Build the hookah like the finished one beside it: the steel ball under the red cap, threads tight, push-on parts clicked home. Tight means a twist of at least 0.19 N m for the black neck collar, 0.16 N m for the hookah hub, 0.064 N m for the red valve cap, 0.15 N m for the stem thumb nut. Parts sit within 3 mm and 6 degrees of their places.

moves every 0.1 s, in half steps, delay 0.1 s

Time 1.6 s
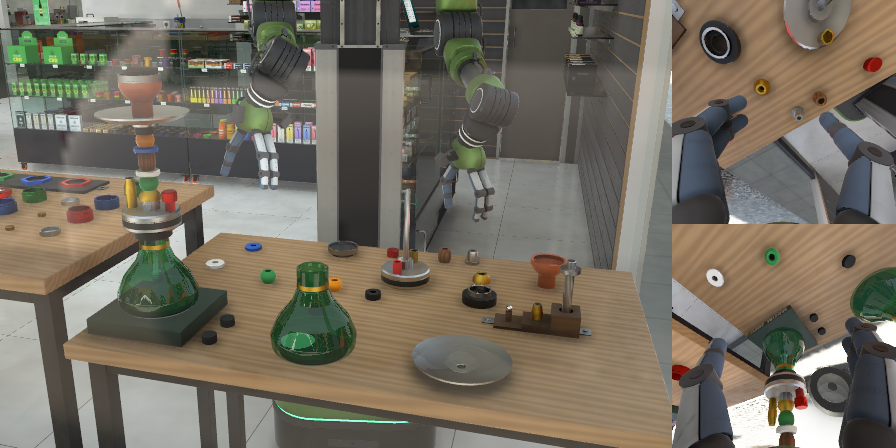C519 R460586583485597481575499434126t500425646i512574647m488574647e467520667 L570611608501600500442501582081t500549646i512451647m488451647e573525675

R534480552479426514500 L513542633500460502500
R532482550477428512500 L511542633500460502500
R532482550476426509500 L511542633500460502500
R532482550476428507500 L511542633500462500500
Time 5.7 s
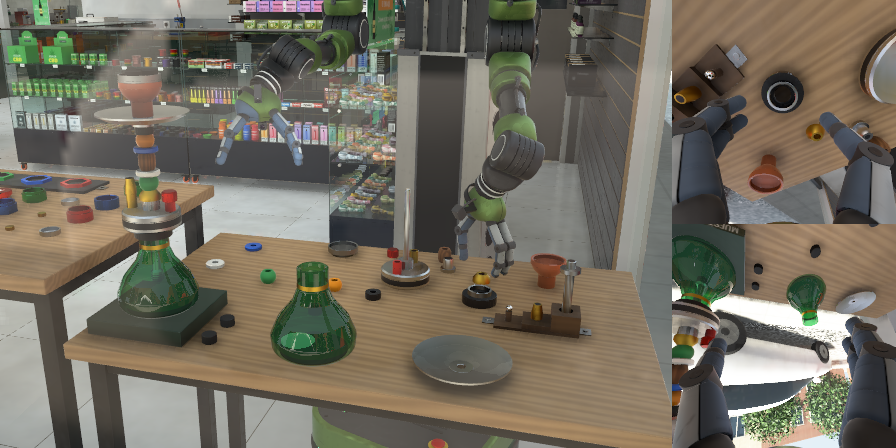C519 R466576575507576436599500511126t500425646i512574647m488574647e508524694 L573627568501600500445500584081t500549646i512451647m488451647e593526626

hold
hold
hold
L501506502
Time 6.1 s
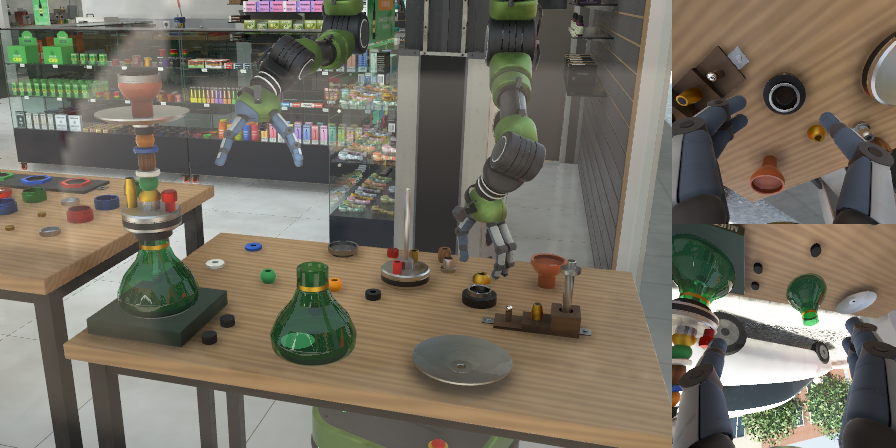C519 R466576575507576436599500511126t500425646i512574647m488574647e508524693 L573627568500600500445500584081t500549646i512451647m488451647e593526626

L500518500
L500536500
L500550500
L500560500
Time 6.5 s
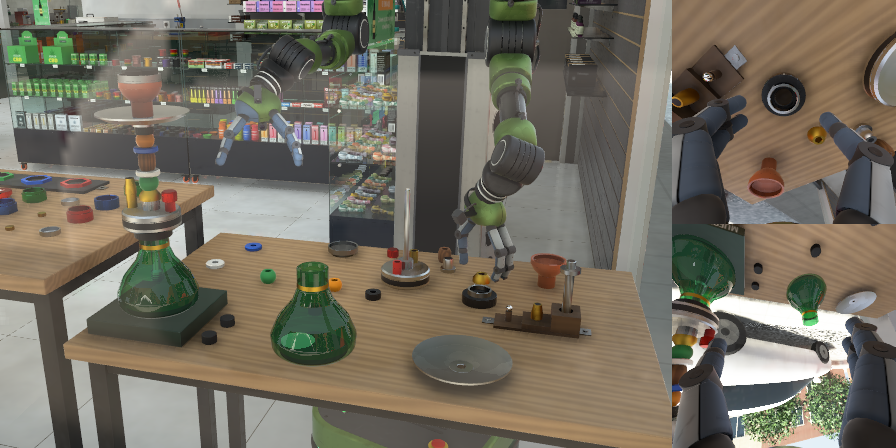C519 R466576575507576436599500511126t500425646i512574647m488574647e508524693 L573632568500600500445500584081t500549646i512451647m488451647e593527623

L500562500
L500556500
L500544500
L500530500
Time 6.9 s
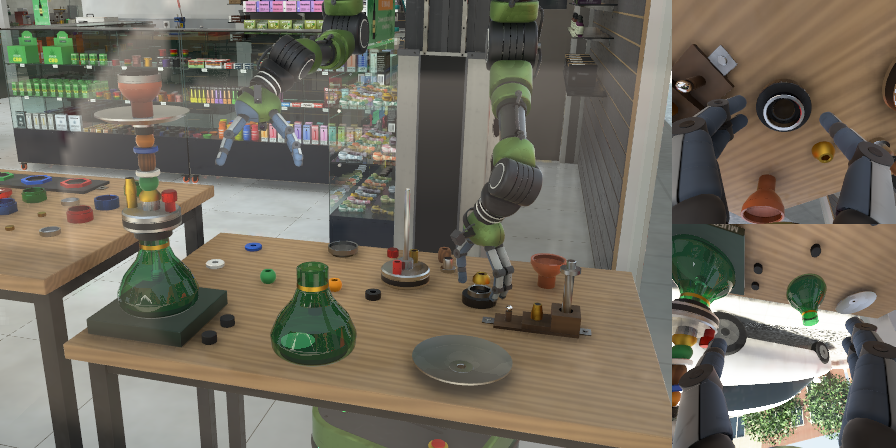C519 R466576575507576436599500510126t500425646i512574647m488574647e508524693 L573642568501600500445500584081t500549646i512451647m488451647e592528616

L500518500
hold
hold
hold
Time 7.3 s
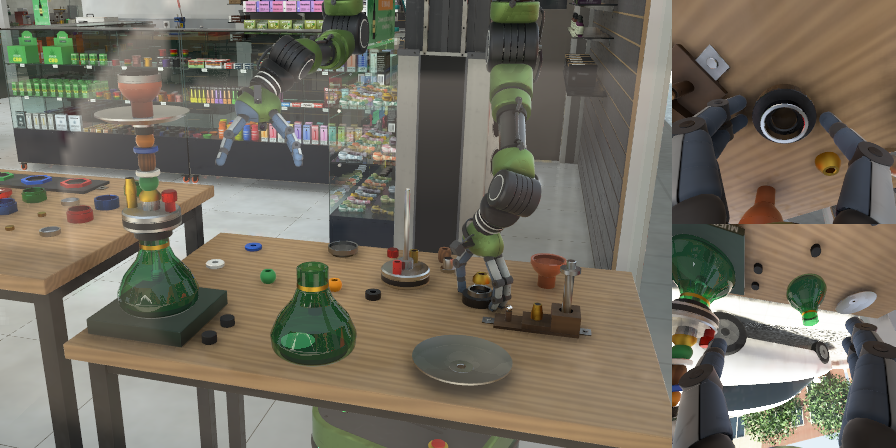C519 R466576575507576436599500510126t500425646i512574647m488574647e508524693 L573644568500600500445500584081t500549646i512451647m488451647e592528614

hold
Lt500496500i500504500m500504500
hold
Lt500496500i500505500m500505500
Lt500496500i500505500m500505500
Lt500496500i500505500m500505500
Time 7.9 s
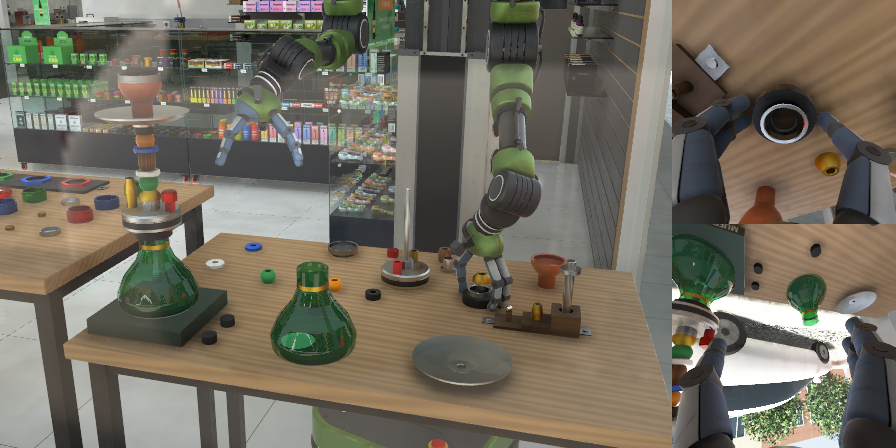C519 R466576575507576436599500510126t500425646i512574647m488574647e508524693 L573644568500600500445500584069t500544646i512458647m488458647e592528614

Lt500496500i500505500m500505500
Lt500495500i500505500m500505500
Lt500495500i500505500m500505500
Lt500499500i500505500m500505500
Lt500497499i500502499m500502499
Lt500491498i500507499m500507499
Lt500483497i500511498m500511498
Lt500482497i500513498m500513498
